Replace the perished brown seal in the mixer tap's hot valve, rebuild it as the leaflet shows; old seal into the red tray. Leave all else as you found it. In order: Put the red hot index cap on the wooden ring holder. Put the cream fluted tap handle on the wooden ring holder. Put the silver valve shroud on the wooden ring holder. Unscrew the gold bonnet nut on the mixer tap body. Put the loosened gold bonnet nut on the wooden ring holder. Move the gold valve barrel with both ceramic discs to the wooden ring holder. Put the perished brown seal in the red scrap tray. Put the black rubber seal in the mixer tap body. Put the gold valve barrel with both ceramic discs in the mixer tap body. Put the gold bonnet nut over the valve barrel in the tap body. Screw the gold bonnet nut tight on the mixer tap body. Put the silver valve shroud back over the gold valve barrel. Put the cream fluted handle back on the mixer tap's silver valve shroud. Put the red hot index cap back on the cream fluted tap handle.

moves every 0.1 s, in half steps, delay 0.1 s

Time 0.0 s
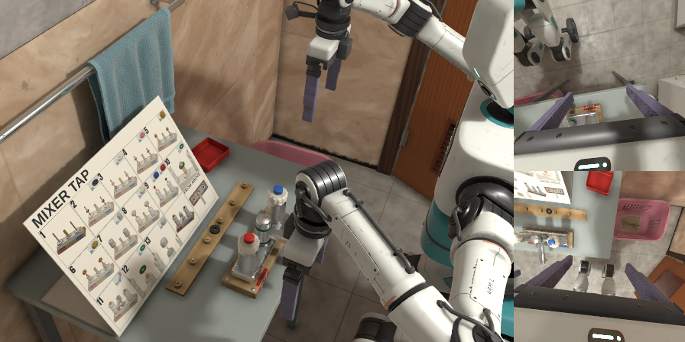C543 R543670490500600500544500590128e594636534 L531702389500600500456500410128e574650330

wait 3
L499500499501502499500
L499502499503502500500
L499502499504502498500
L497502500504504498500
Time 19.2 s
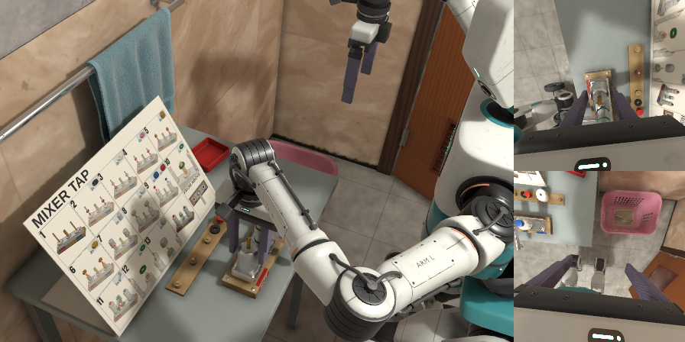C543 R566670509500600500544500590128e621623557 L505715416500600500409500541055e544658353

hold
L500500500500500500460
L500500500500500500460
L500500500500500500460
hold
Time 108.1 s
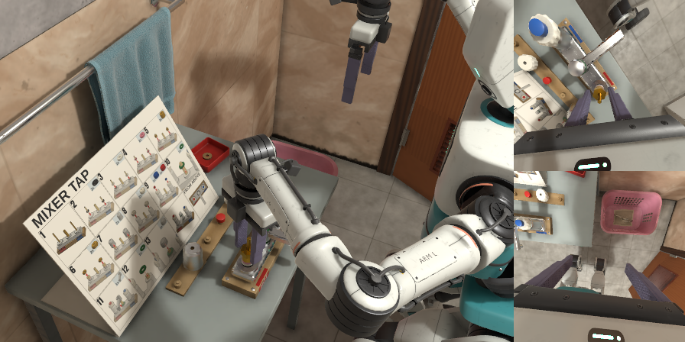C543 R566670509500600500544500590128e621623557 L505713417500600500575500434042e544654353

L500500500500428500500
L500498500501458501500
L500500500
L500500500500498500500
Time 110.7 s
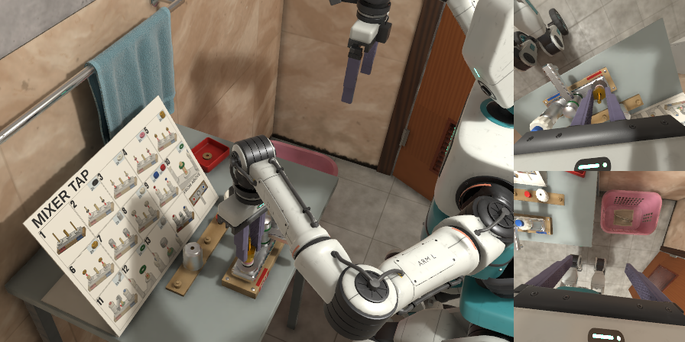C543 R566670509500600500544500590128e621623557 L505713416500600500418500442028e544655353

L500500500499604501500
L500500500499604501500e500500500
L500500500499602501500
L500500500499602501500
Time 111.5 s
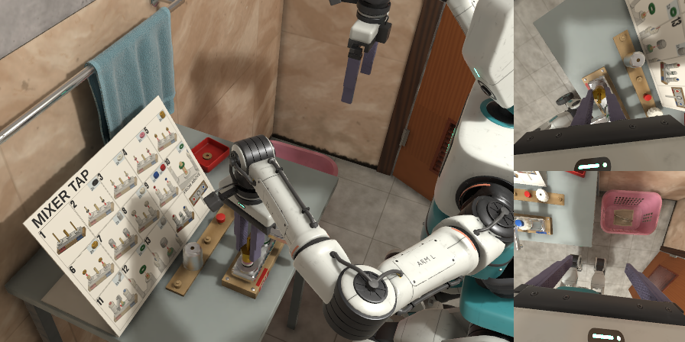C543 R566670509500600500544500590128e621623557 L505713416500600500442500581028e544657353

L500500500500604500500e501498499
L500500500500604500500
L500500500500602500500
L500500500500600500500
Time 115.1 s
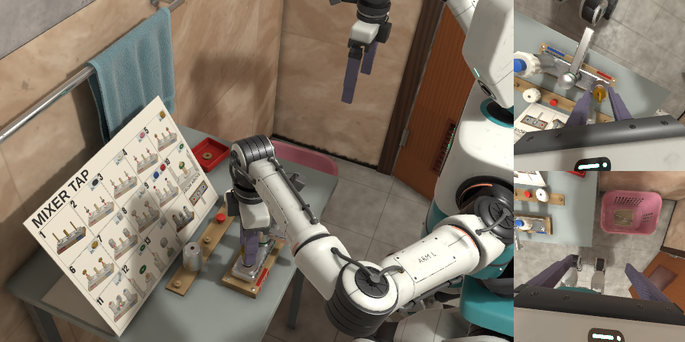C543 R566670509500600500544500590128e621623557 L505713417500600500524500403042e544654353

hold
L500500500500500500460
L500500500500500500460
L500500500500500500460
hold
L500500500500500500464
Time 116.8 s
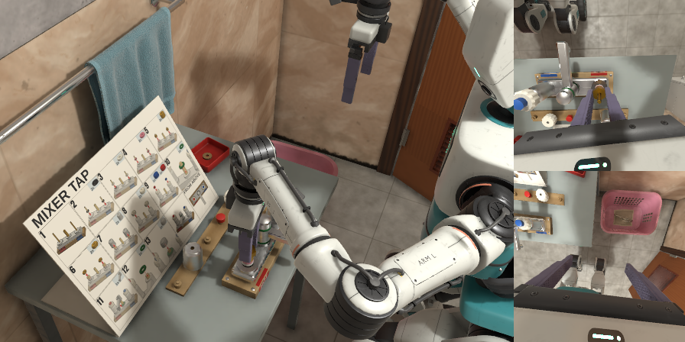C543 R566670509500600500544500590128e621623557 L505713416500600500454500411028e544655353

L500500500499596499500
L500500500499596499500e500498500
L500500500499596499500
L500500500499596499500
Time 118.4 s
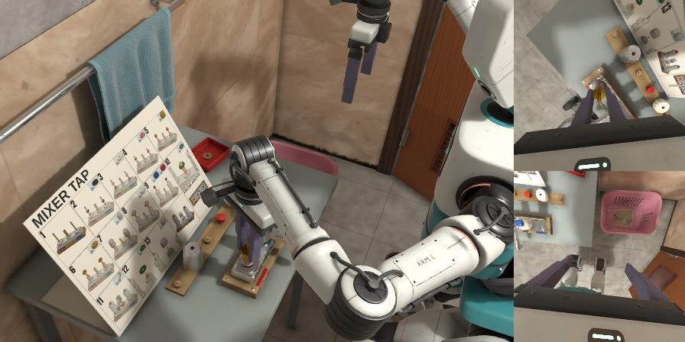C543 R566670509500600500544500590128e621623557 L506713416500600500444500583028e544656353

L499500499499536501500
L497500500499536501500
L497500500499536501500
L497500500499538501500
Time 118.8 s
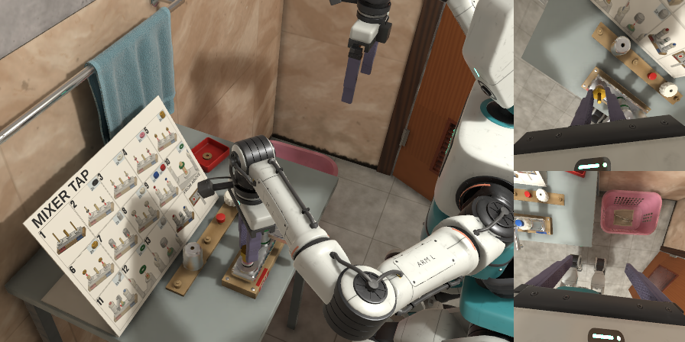C543 R566670509500600500544500590128e621623557 L506713416500600500469500595028e544657353

L499500499499538501500
L499500499499536501500
L497500500499536501500
L497500500500536500500
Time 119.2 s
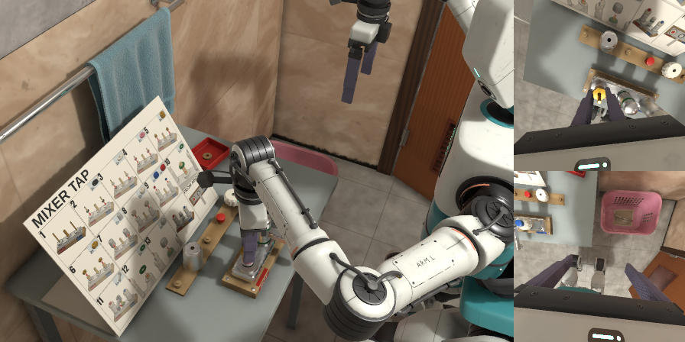C543 R566670509500600500544500590128e621623557 L506713416500600500497500600028e544657353

L497500500500536500500
L497500500499536501500
L500500500500498500500
hold
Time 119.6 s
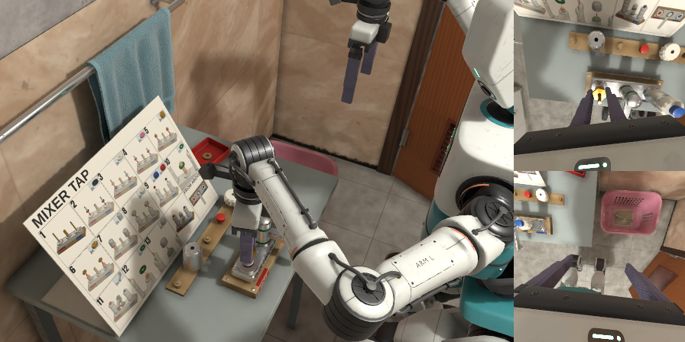C543 R566670509500600500544500590128e621623557 L505713416501600500507500600028e543658353

hold
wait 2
L500500500500504500518
hold
hold
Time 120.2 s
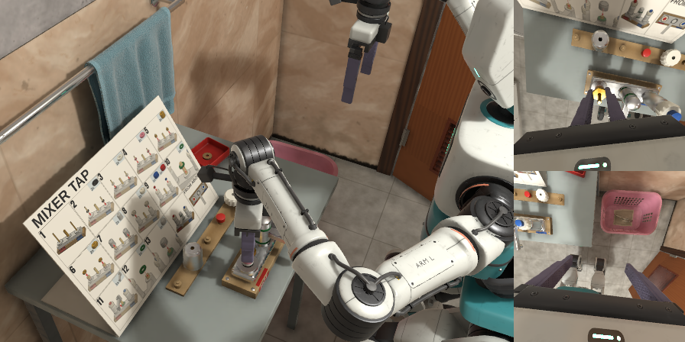C543 R566670509500600500544500590128e621623557 L505713416501600500507500600042e544658353

L500500500500502500500
hold
L500488500
L500470500
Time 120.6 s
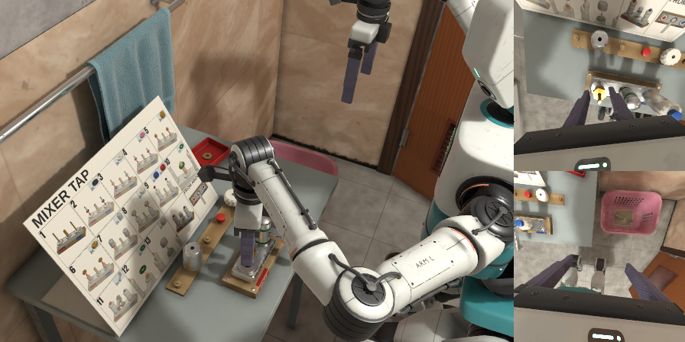C543 R566670509500600500544500590128e621623557 L505712416501600500508500600046e544658353

L500444500499500501500
L500426500499500501509
L482438505500488500500
L455470510500470500500e484478532
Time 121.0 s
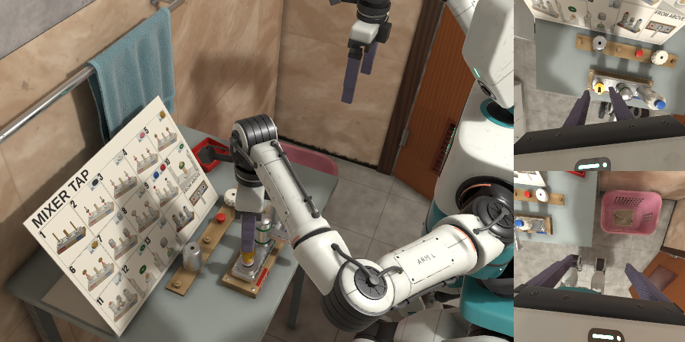C543 R567670509500600500544500590128e621623557 L504699417500600500504500600046e542654356

L437500515500450500500e480484539
L431518518500432500500e479496540
L431532518500422500500e477504542
L431538515499420501500e479506543
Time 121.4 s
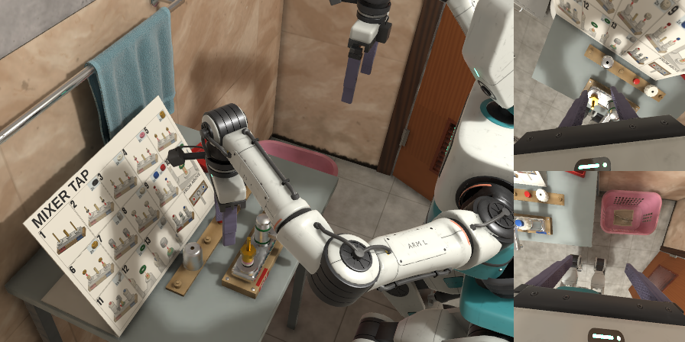C543 R566670509500600500544500590128e621623557 L488703421501600500452500587055e537652365

L435542514499420501500e480508545
L440546515500420503500e483508542
L457544511500430503500e487512529
L475536507500448503500
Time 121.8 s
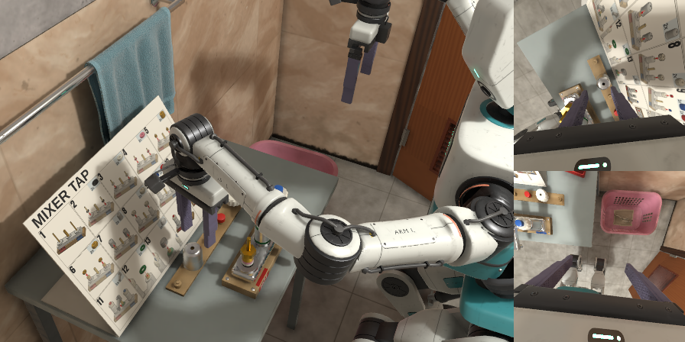C543 R566670509500600500544500590128e621623557 L477711423501600500415501553055e533654375

L487524502500470503500
hold
L500502500500498500500
L500500500
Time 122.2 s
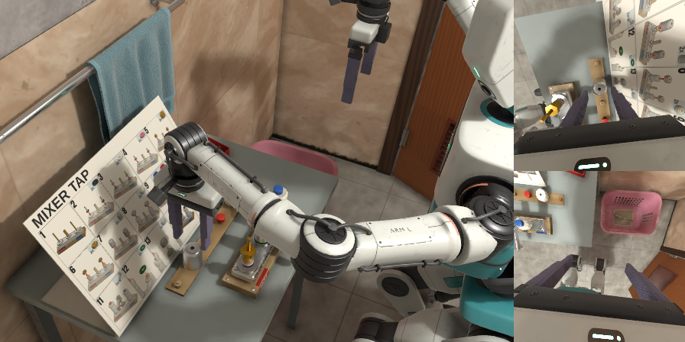C543 R566670509500600500544500590128e621623557 L476714424500600500409500541055e533655375

hold
hold
L500514500
L500534500
L500550500500498500500
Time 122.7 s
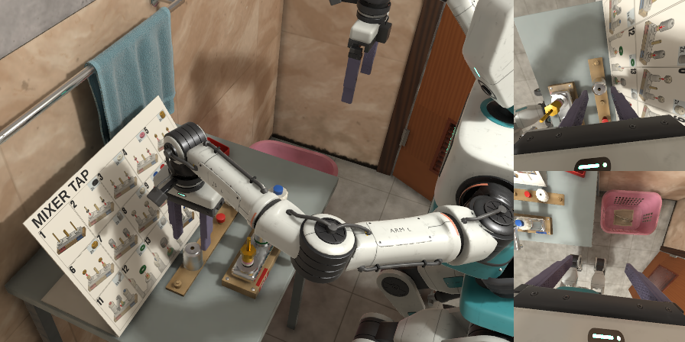C543 R566670509500600500544500590128e621623557 L476716424500600500409500541055e533657375

L500556500
L500544500
L499524499
L500508500
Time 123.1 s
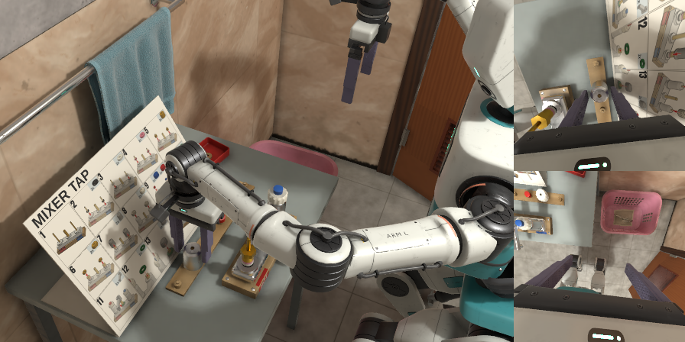C543 R566670509500600500544500590128e621623557 L476726424500600500409500541055e532661374

L500502500
hold
L500500500500500500460
L500500500500500500460
L500500500500500500460
hold
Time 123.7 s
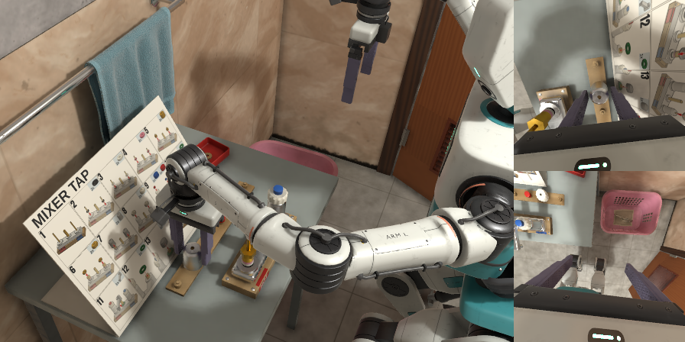C543 R566670509500600500544500590128e621623557 L476727424500600500409500541055e532661374

hold
L500500500500500500490
L500500500500500500490
L500500500500500500490
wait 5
L500474500
L501448499
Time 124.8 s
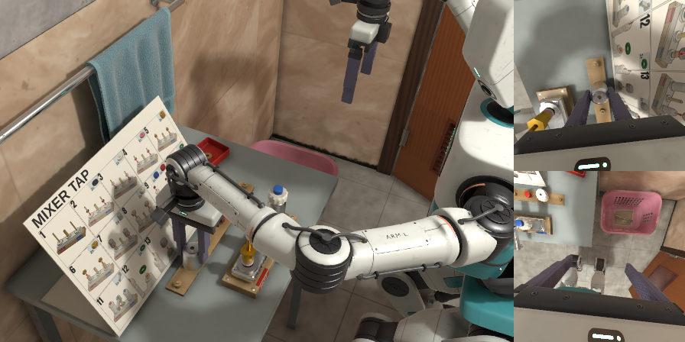C543 R566670509500600500544500590128e621623557 L476725424500600500409500541042e533660374

L510428498500504500500e506466497
L523422496500508500500
L539420490500514500500
L550426487499516499500
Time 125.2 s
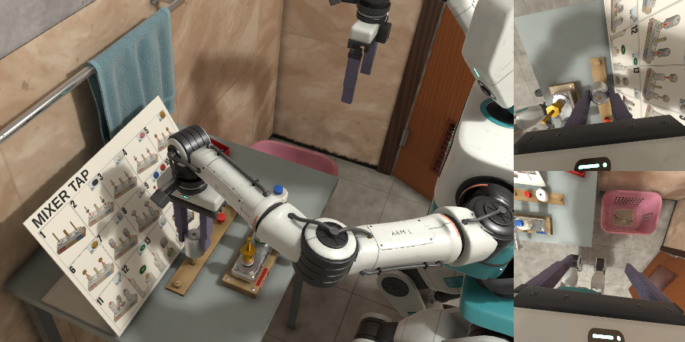C543 R566670509500600500544500590128e621623557 L480708423499600500411499546042e535653371

L560434485499518499500
L569438485500518497500
L573446483500518497500e525484458
L574456482500518497500e524484462
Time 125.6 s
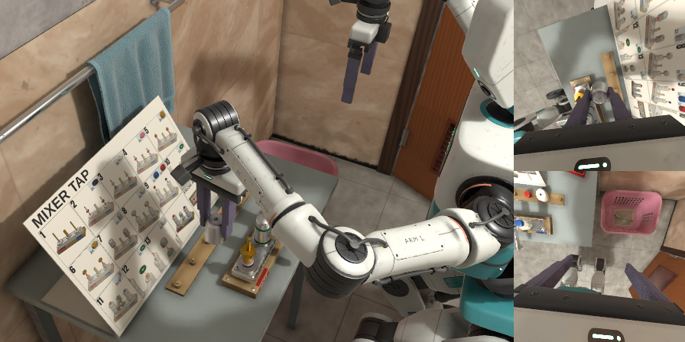C543 R566670509500600500544500590128e621623557 L495695419499600500418499558042e539650362

L565478484500514497500
L549498488500510497500
L527510495500506497500
L508512500
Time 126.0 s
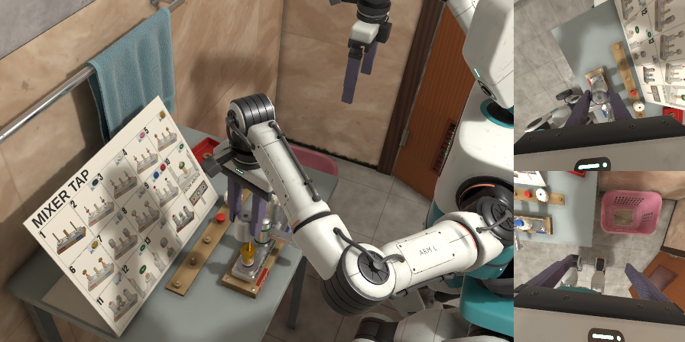C543 R566670509500600500544500590128e621623557 L505693416500600500423500564042e543650356

L501508501500500500500
hold
hold
hold
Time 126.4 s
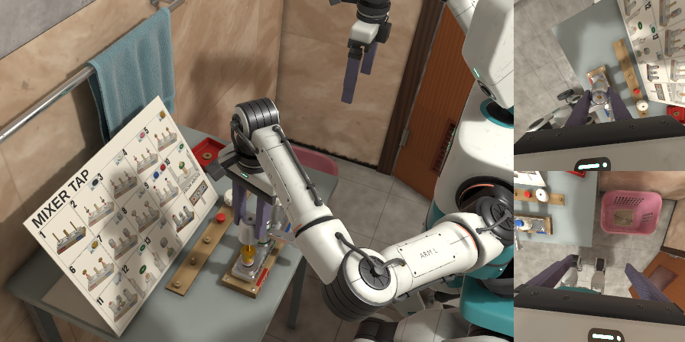C543 R566670509500600500544500590128e621623557 L506694416500600500423500564042e543650356

L499518501
L500540500
L500554500
L500554500
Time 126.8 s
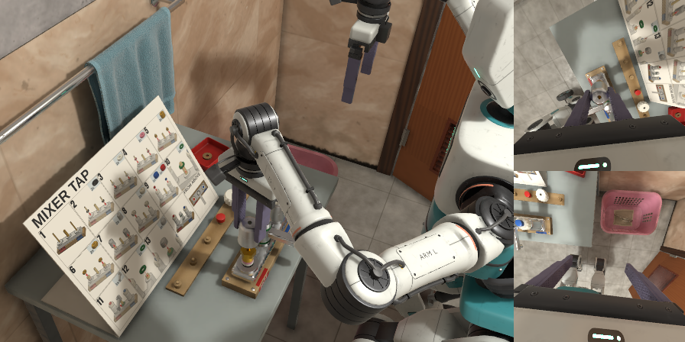C543 R566670509500600500544500590128e621623557 L506701417500600500423500564042e543653355

L500538500
L500520500500498500500
L500512500500484500500
L500508500500470500500
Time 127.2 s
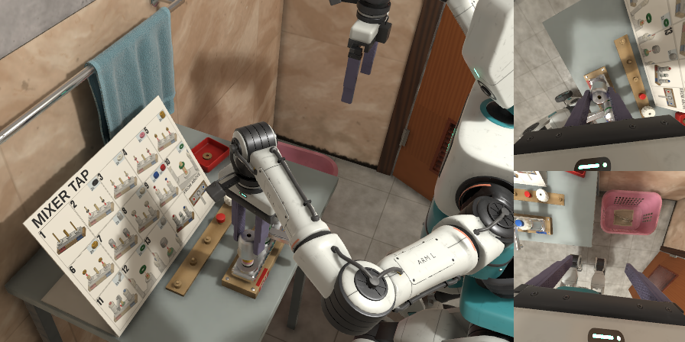C543 R566670509500600500544500590128e621623557 L506707417500600500420500560042e543655354

L499506499500464500500
L500506500500466500500
L500504500500480500500
hold
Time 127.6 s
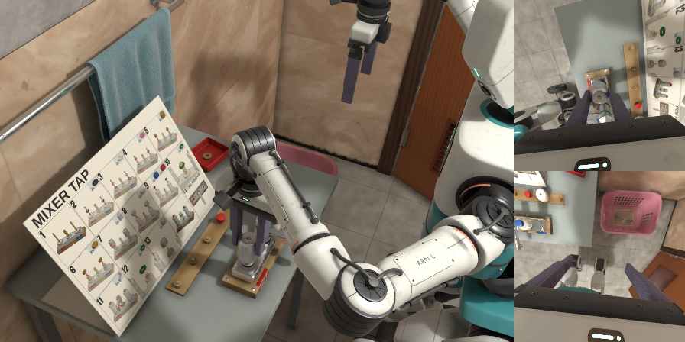C543 R566670509500600500544500590128e621623557 L506708417500600500409500542042e543656354

hold
L500524500e503498497
L500544500e504506493
L500536500
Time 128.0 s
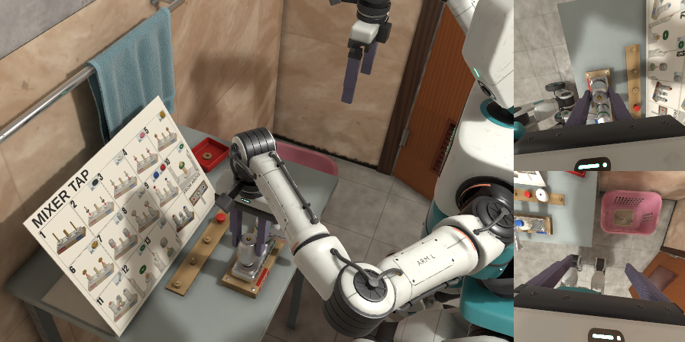C543 R566670509500600500544500590128e621623557 L505712416500600500409500541042e544656353

L500518500
L500506500
hold
hold
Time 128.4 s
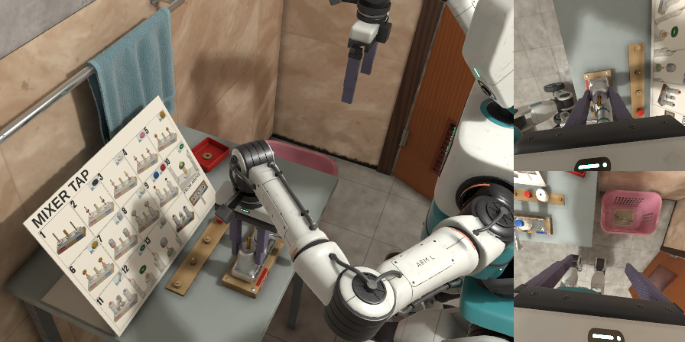C543 R566670509500600500544500590128e621623557 L505716416500600500409500541042e544657353

L500502500500500500514
hold
hold
hold
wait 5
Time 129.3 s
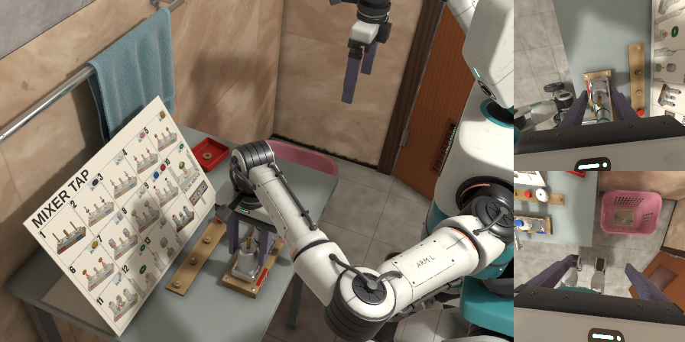C543 R566670509500600500544500590128e621623557 L505716416500600500409500541056e544657353

hold
L500486500
L500464500
L500438500
L500416500
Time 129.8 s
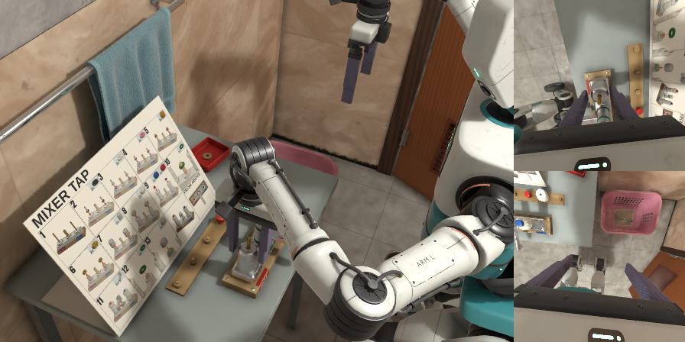C543 R566670509500600500544500590128e621623557 L505708416500600500409500541056e544655353

L496422521
L491452557
L485484584e467472570
L482504595
